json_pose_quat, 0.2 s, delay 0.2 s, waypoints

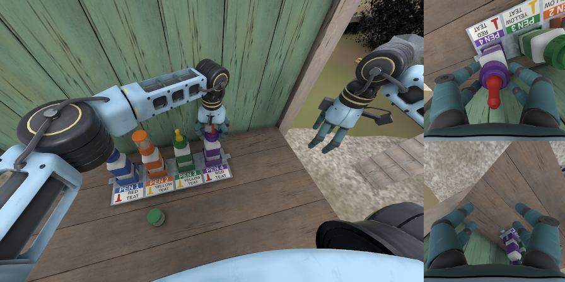R 345 -411 240, 0 1 -100, -73 68 0, 67, tips 19 -42 131, 19 42 131, -19 42 131, -19 -42 131. L 487 -108 176, 0 0 -100, 36 93 0, 45, tips 19 31 131, 19 -31 131, -19 -31 131, -19 31 131. Base. Camera 126 -21 613, 60 -14 -79, -24 -97 0
{"right": {"position": [0.345, -0.411, 0.240], "rotation": [0.002, -0.397, 0.918, 0.002], "gripper": 0.067, "thumb": [0.019, -0.042, 0.131], "index": [0.019, 0.042, 0.131], "middle": [-0.019, 0.042, 0.131], "ring": [-0.019, -0.042, 0.131]}, "left": {"position": [0.487, -0.108, 0.176], "rotation": [0.000, 0.181, 0.983, -0.001], "gripper": 0.045, "thumb": [0.019, 0.031, 0.131], "index": [0.019, -0.031, 0.131], "middle": [-0.019, -0.031, 0.131], "ring": [-0.019, 0.031, 0.131]}, "base": [0.000, 0.000, 0.000]}

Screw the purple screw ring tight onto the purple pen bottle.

{"right": {"position": [0.344, -0.410, 0.240], "gripper": 0.068}, "left": {"position": [0.487, -0.109, 0.175], "rotation": [0.001, 0.185, 0.983, -0.001], "gripper": 0.030, "thumb": [0.019, 0.024, 0.131], "index": [0.019, -0.023, 0.131], "middle": [-0.019, -0.023, 0.131], "ring": [-0.019, 0.023, 0.131]}, "base": [-0.001, 0.000, 0.000]}
